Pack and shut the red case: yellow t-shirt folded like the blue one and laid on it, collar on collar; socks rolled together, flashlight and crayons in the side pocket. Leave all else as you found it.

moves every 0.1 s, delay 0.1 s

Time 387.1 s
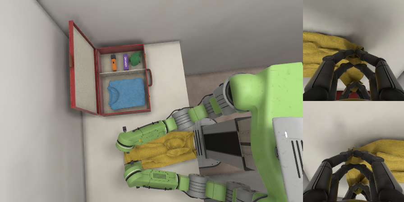C579 R459794243492599492598510518000t519492645i518507645m482505644r482495644e536746275 L469795214491599506403493476000t518509645i518493644m482494644r482507644e550746197

hold
hold
L502500500
R502501500 L502500500
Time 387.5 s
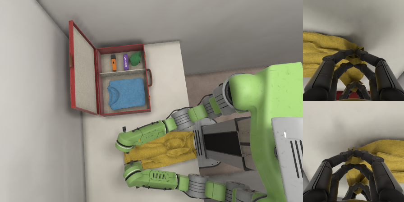C579 R459795243492599492598509518000t519492645i518507645m482505644r482495644e535746275 L469795214491599506403493476000t518509645i518493644m482494644r482507644e550746197

hold
hold
hold
R504495503500500501500 L504495500499501502500
R508489506500501503500 L508489499499501503500
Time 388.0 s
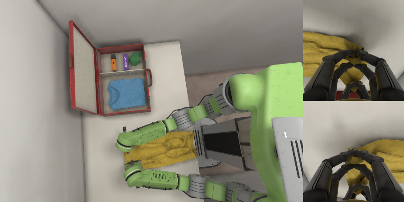C579 R459795243492599492598509518000t519492645i518507645m482505644r482495644e536746275 L469795214491599506403493476000t518509645i518493644m482494644r482507644e550746197

R510486507500501504500 L511486499499501504500
R510487507500501503500 L511486498499502504500
R509488507500501503500 L509487498499502503500
R508488506500501503500 L508488498499501503500
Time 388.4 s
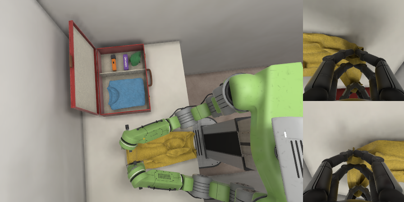C579 R462789246487599492598514517000t519492645i518507645m482505644r482495644e540747277 L472789213486599505403487478000t518509645i518493644m482494644r482507644e555747197

R508488506500501503500 L508488499498501503500
R509488507500501503500 L509487498498501503500
R510487507500501503500 L510487498499501503500
R509488506500501503500 L509488498499501503500
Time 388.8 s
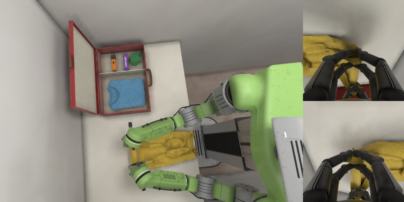C579 R465784249483598492597518516000t519492645i518507645m482505644r482495644e545748279 L475784212481598503404482480000t518509645i518494644m482494644r482507644e559746196

R506493504 L506493499
L503498500
hold
hold
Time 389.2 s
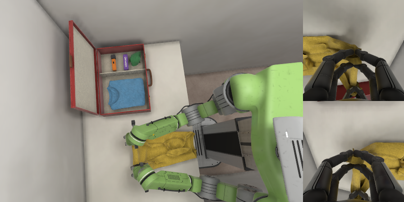C579 R468780250480598492597521515000t519492645i518507645m482505644r482495644e548748280 L478780212479598503404480481000t518510645i518494644m482494644r482507644e562746196

hold
hold
hold
B497500500
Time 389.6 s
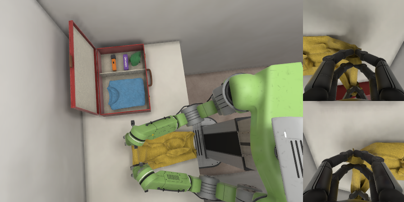C579 R468781250480598492597521515000t519492645i518507645m482505644r482495644e548748280 L477780212479598503404480481000t518510645i518494644m482494644r482507644e562746196

B488499500
B475498500
B462498501
B451497501
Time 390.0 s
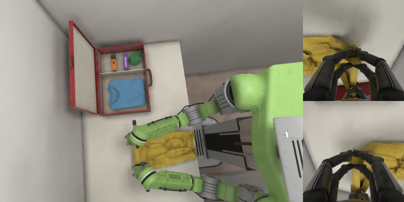C579 R471781251481598492597520515000t519492645i518507645m482505644r482495644e553748281 L481781212480598503404481481000t518510645i518494644m482494644r482507644e567746197

B442497501
B436496501
B434496501
B435496501
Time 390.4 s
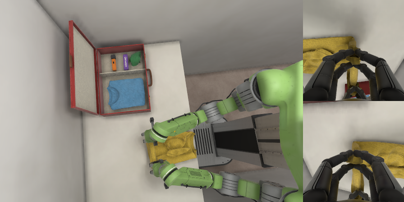C579 R496780254480598492597521515000t519492645i518507645m482505644r482495644e576748285 L506780216479598503404480481000t518510645i518494644m482494644r482507644e590746200

B438496500
B445497500
B453497501
B464498501
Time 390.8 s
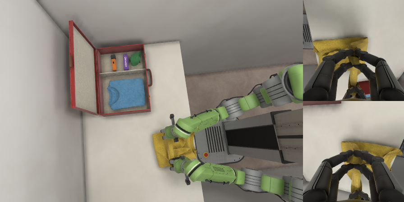C579 R521780259480598492597521515000t519492645i518507645m482505644r482495644e600748289 L531780220479598502404480481000t518510645i518494644m482494644r482507644e615746204

B477498500
B490500500
hold
hold
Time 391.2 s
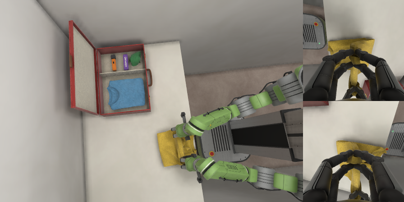C579 R533780260479598492596522515000t519492645i518507645m482505644r482495644e611748290 L543779222478598502404479481000t518510645i518494644m482494644r482507644e626746206

hold
hold
hold
hold
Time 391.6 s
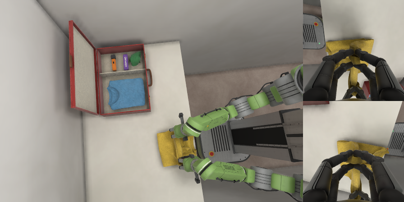C579 R530781260480598492597521516000t519492645i518507645m482505644r482495644e611748290 L541781221479598503404480481000t518510645i518494644m482494644r482507644e626746206

hold
hold
hold
hold
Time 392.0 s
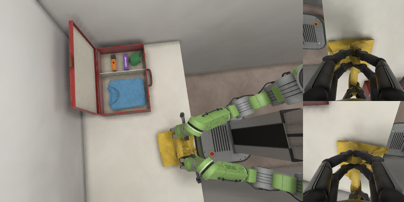C579 R531781260480598492597521516000t519492645i518507645m482505644r482495644e611748290 L542780221479598502404480481000t518510645i518494644m482494644r482507644e626746206

hold
hold
R510507501500501502500 L508507502499501502500
R518513501500501504500 L513514503499501504500
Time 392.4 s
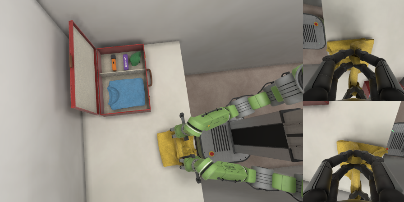C579 R531781260480598492597521516000t519492645i518507645m482505644r482495644e611748290 L541780221479598502404480481000t518510645i518494644m482494644r482507644e626746206

R523517501500501505500 L516518503499502505500
R523516501500501505500 L517517503498502505500
R522518501500502505500 L516518503498502505500
R520518501500502505500 L514518504498502505500t500480490
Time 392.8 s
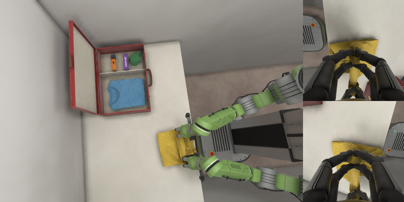C579 R539786260474596493595527514000t519492645i518507645m482505644r482495644e622753294 L547786222473596501405474483000t518510645i518494644m482494644r482507644e635751205

R518519501500501504500t499519490 L513519503499501505500
R517519501499501504500 L513519503499501505500
R516520501499502505500 L513520502499501505500t500480489i500526485m500524485
R515519501499502505500 L512519502499502505500
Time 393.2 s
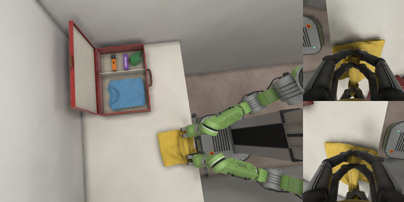C579 R546794261468594493594533512000t519492645i518507645m482505644r482495644e633757298 L552794224466594499407467486000t518509645i518493644m482496644r482505643e645754202

R514518501499501505500 L511519501499502505500
R512518501498501504500 L509518502499501504500
R509516500499501503500 L507515502499501503500
R506513500 L505513501
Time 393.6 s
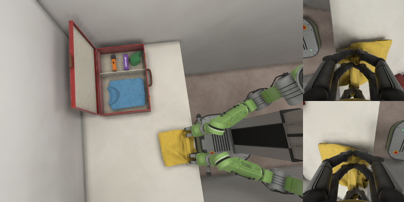C579 R552801261461592492591540509000t519492645i518507645m482505644r482495644e642760303 L556801224460592499409461488000t518509645i518494644m482495644r482505644e653757200

R504511500 L503512500
R503510501 L502510500
R502507501 L502506500
hold
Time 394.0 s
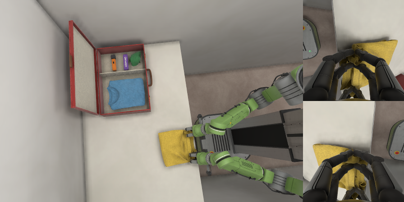C579 R553806261460591492591541509000t519492645i518507645m482505644r482495644e644760304 L557806225459591499409459489000t519509645i518494644m482495644r482505644e655758199

L501501500
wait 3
L500501500
hold
L500501500
hold
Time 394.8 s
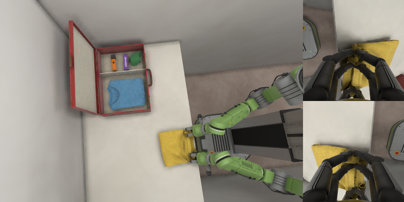C579 R553806261460591492591541509000t519492645i518507645m482505644r482495644e644760304 L557806225459591499409459489000t518509645i518494644m482495644r482505644e655758199

hold
R501500500 L500500500
R500499500t500514493i500480489m500482490r500518490 Lt500485493i500519490m500517490r500483491
R500499499t500502498i500495497m500497498r500503498 L500499500t500496498i500504498m500502498r500498499
R500499500t500496501i500505501m500507502r500493502 L500499500t500504501i500494502m500492502r500508503
R500499500t500489501i500512501m500513502r500487502 L500499500t500509501i500488502m500487502r500513503
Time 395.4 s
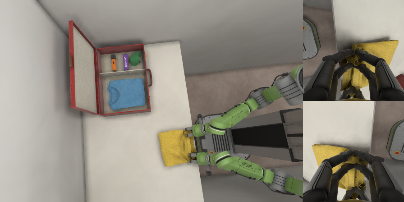C579 R553806261460591492591541509000t519492645i518507645m482506644r482495645e644760304 L557806225459591499409459489000t518510646i518493644m482494644r482505644e655758199

R500499500t500493502i500509502m500507502r500493502 L500499500t500506501i500490502m500493502r500508502
R499499500t500491501i500510501m500509501r500490501 L500498500t500508500i500490501m500491501r500509501
R499499500t500498500i500503500m500504500r500496500 Lt500502500i500497500m500496500r500504500
R500499500t500493500i500507500m500509500r500491500 L500499500t500507500i500493500m500492500r500508500
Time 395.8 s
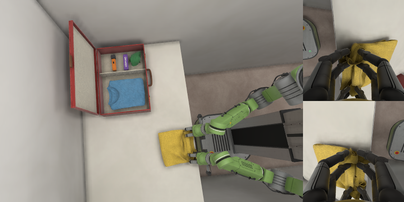C579 R553805261460591492591541509018t519483647i518517647m482515647r482485647e644760304 L557805224459591499409459489019t518517646i518483646m482485646r482516646e654758199

R501498500t500499500i500502500m500503500r500497500 L500498500t500502500i500498500m500496500r500504500
R502492500t500494500i500507500m500507500r500493500 L501492500t500507500i500493500m500492500r500508500
R504485500t500498500i500503500m500503500r500497500 L504486500t500502500i500497500m500497500r500503500
R505482500t500492500i500508500m500508500r500492500 L505482501t500507500i500492500m500492500r500507500
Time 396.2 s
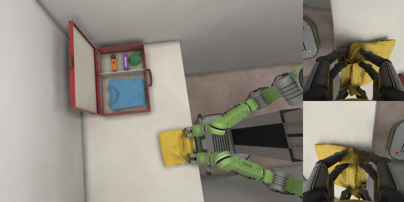C579 R553803261460591492591541509027t519478647i518522646m482522647r482478647e644760304 L557803224459591499409459489029t518522646i518478646m482478646r482522647e654757199

R504483500t500498500i500502500m500502500r500497500 L504482501500500501500t500503500i500497500m500497500r500503500
R498487499499500504500t500493500i500506500m500506500r500493500 L497487501500499504500t500506500i500494500m500494500r500506500
R491492497498501508500t500498500i500502500m500502500r500498500 L491492502500499508500t500502500i500498500m500498500r500503500
R488495496498501510500t500495500i500506500m500506500r500495500 L487495502500500510500t500505500i500495500m500495500r500505500
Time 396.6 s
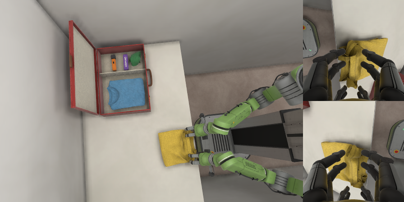C579 R554796261458590492590543508039t519472647i518527647m482527647r482472647e644759304 L557796225457590499410457489041t518528646i518472646m482472647r482528647e655756199

R487495496498500511500t500498500i500503500m500503500r500498500 L486495502499500511500t500502500i500497500m500497500r500503500
R488495496498500511500t500496500i500505500m500505500r500495500 L487495502499499511500t500504500i500496500m500496500r500504500
R487494496498501512500t500498500i500502500m500502500r500497500 L487495502500499511500
R488495497499501511500t500496500i500504500m500504500r500496500 L487495502500500512500t500504500i500496500m500496500r500504500
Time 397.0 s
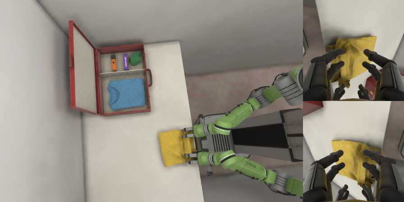C579 R548793259445583490583556506048t519468647i518532647m482532647r482468647e645760306 L551793226444583497418444489049t518532646i518468646m482468646r482532647e656758198

R488495497499500510500 L487495502499500511500
R493497498499500507500 L493497501499500507500i500498500m500498500r500502500
hold
R501501500 L501501500
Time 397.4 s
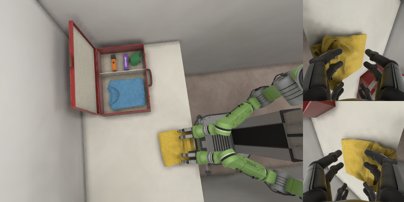C579 R543790258434575489575566505055t519464647i518536647m482535647r482465647e646761306 L546791226433575497426434489056t518536646i518464646m482464646r482536647e657759197

hold
B499500500
B491500500
B476500499
B461500499
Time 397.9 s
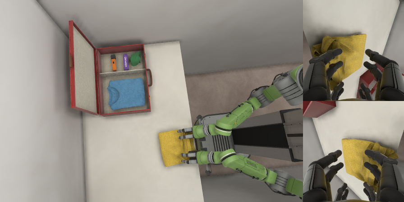C579 R543791258434574489574567505056t519464647i518536647m482536647r482465647e648761307 L546791226433574497426433489056t518536646i518464646m482464646r482536647e658759197

B453500499
B452501499
B459501499
B474500499
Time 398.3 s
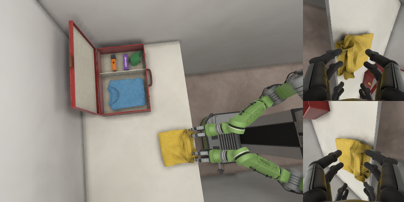C579 R562790260434574489574567504056t519464647i518536647m482536647r482465647e666761309 L566790229433574497427433489056t518536646i518464646m482464646r482536647e676759199

hold
hold
hold
hold
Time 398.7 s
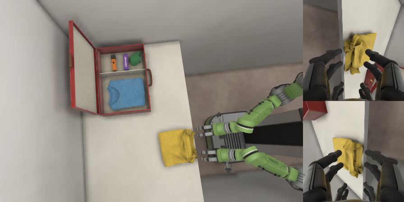C579 R568790261434574489574567504056t519464647i518536647m482536647r482465647e672761309 L571791229433574497427433489056t518536646i518464646m482464646r482536647e682759200

hold
hold
hold
hold
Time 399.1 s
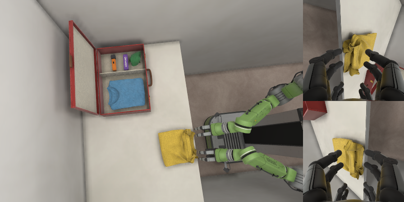C579 R568790261434574489574567504056t519464647i518536647m482536647r482465647e672761309 L571790229433574497426433489056t518536646i518464646m482464646r482536647e682759200

hold
hold
R496508499500500498500 L496508499500500498500
R493513497500500496500 L493513499501500496500
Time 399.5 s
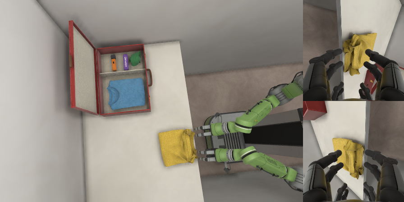C579 R568791261434574489574567504056t519464647i518536647m482536647r482465647e672761309 L571791229433574497426433489056t518536646i518464646m482464646r482536647e682759200

R491516497501500495500 L491516499501500495500
R490517496501499495500 L491517499501500495500
R490517496500499495500 L491517499500500495500
R491517497500500495500 L491517499500500495500
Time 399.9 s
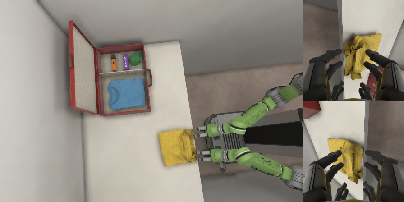C579 R564797260439579490579562505056t519464647i518536647m482536647r482465647e667762306 L567797229438578498422438489056t518536646i518464646m482464646r482536647e677760202

R491517497500500495500 L491517499501500495500
R492516497501500496500 L491516499501500495500
R494513498501499497500 L493513499501500496500
R496511499500499497500 L496510500500500497500
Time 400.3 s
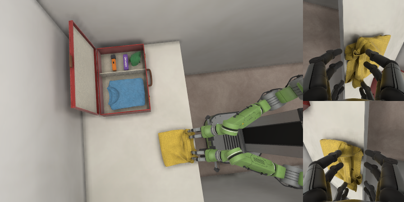C579 R560804258445583490583556506056t519464647i518536647m482536647r482465647e661763302 L563804228444583498418444488056t518536646i518464646m482464646r482536647e671760205

R498509500500500497500 L499509500500500498500
R498509500500500497500 L499509499500500498500
R498509500500500497500 L498510499500500497500
R498509500500500497500t500501500i500498500m500498500r500502500 L497509500500500497500t500499500i500501500m500501500r500499500
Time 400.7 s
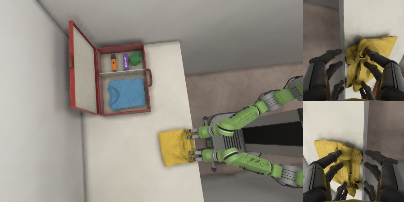C579 R558808258448585490585552506056t519464647i518536647m482536647r482465647e658763301 L562808228447585499416448488056t518536646i518464646m482464646r482536647e668761206

R498508499501500498500i500499500m500499500r500501500 L498507500501500498500
R499506500501500498500 L499506500501501498500
R500504500500500498500t500506499i500492499m500492499r500508499 L500504500500501498500t500493499i500510499m500510499r500490499
R500504500500500497500t500511498i500486497m500486497r500515497 L500504500500500497500t500487497i500519496m500519496r500481496
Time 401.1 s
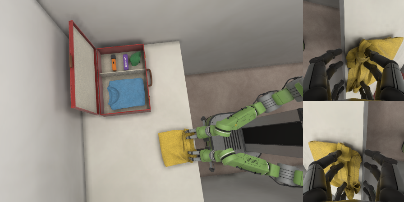C579 R557811258452587491587549507055t519464647i518535647m482535647r482465647e656763299 L561811228451587500414451488055t518536646i518465646m482465646r482535647e665761206

R499505500t500515497i500481495m500480495r500520495 L500505500t500481496i500526493m500526493r500474493
R498504500500500498500t500508499i500489498m500489498r500510498 L498504500500500498500t500488498i500516496m500516496r500485496
Ri500493500m500493500r500502501 L497503499t500495500i500508499m500508499r500498500
Lr500503503
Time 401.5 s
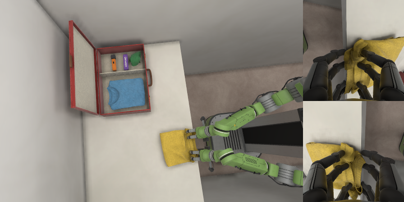C579 R558812258454588491588546507037t519473645i518526645m482527645r482482643e654763299 L561812228453588499412454488033t518524644i518476645m482476645r482516642e664760207

Rt500503500i500496500m500496500r500497501 Lt500498501i500505500m500505500r500503502
Rt500502501i500497500m500496500r500497501 Lt500499501i500504500m500504500r500503502
Ri500498500m500497500r500496501 Li500503500m500503500r500504501
Rt500501500m500498500
Lt500500501i500503500m500503500r500504501
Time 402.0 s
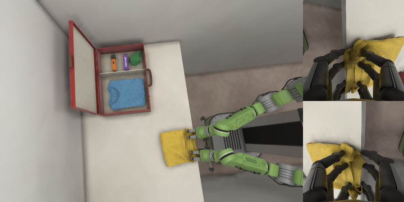C579 R558811258455589491589546507038t519473646i518527646m482528647r482477645e654762299 L561811228454589499412454488034t518524645i518474646m482474646r482520645e664760207

Rt500501500i500498500 Li500502500m500502500
Rr500498501 Lr500503501
Li500502500m500502500
Ri500498500m500498500
Li500502500m500502500
Lt500500501
hold
R498505500500500502500t500500501i500499500m500498500r500498500 L498506499500500501500t500501500i500501500m500501500r500502501
R500506500500500505500 L500506500500500505500
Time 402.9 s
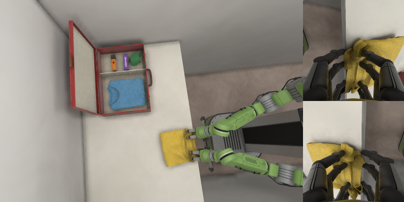C579 R558811258455589491588546507039t519473646i518528647m482528647r482475646e654762299 L561811228454589499412454488036t518525647i518473646m482473646r482523646e663760207

R502506500499500507500m500499500r500498500 L502507500500499507500t500501500i500499500m500499500r500503501
R504505500499500508500t500501500i500499500r500500501 L503506500499499508500r500500501
R505505501499500508500i500498500m500498500r500501500 L504505500499500508500i500502500m500502500r500498500
R505505501499501509500t500508498i500491498m500490498r500509498 L505505500499500509500t500494499i500510498m500510498r500491498
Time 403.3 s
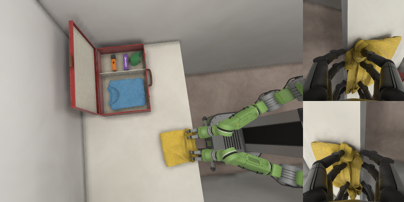C579 R559812258446583490583555506041t519471647i518528647m482528647r482474647e659764301 L562812228445583498417445488039t518528646i518473647m482473646r482525647e669762206

R505504500499501509500 L506504500499500509500r500491497
R505503500499500509500i500492498r500508498 L506503501499499509500t500493498
R505503501498500509500t500507499i500494499m500493498r500505499 L504504500500499509500t500493499i500507499m500507499r500494499
R504503501498501509500t500506499i500494499m500494498r500504499 L503504500500500509500t500494499i500505499m500505499
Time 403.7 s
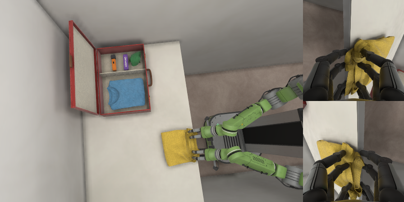C579 R560812258436576489576565505030t519476646i518521645m482522646r482482645e665764305 L564812228435576496425435488028t518524646i518480645m482480645r482518645e675763203

R503503500499501509500t500506499m500495499r500504499 L503504500499500509500r500496499
R503504500499500508500t500506499i500496499m500495499 L503503501499499509500t500494499i500505499m500505499r500495499
R502503500499500506500r500503500 L503503501500500506500
Rt500506499i500496499m500496499r500503500 L501503500500500503500
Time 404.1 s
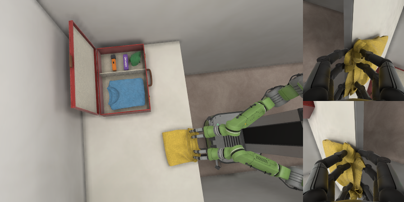C579 R561813258427567489568574504023t519479646i518518645m482518645r482485644e670765308 L565812229426567495434426489023t518521646i518483645m482483645r482515645e680763201

Rm500496500 Lt500495499i500504499m500504499r500496499
Ri500496500 Lt500495499i500504499m500504499
Rt500505499m500495500r500502500 Lt500495499
Rt500506499i500496500m500495499r500503500 Li500504499
Ri500496499 Lm500504499
